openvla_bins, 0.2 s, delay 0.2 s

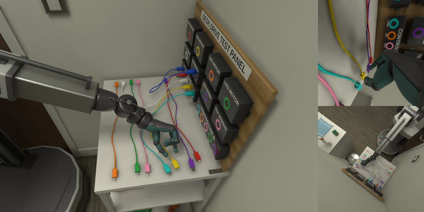R 42 164 684, 29 96 -2, 91 -27 32, 9, tips 15 28 122, 15 68 123, 6 36 87, -9 31 79, -18 33 70. Base. Camera 644, 2 -69 -72

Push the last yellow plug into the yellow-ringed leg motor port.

133 139 125 129 127 125 26 128 128 128 128 128 128 128 128 128 128 128 128 128 128 128 128 128 128
